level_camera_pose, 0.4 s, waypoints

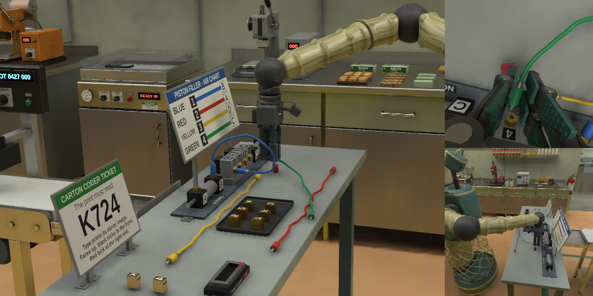R 117 557 1908, -1 100 0, -37 0 -93, 13. Camera 617, -1 27 96, 100 3 0
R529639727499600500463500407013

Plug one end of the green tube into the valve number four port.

R525639727499600501463500407000
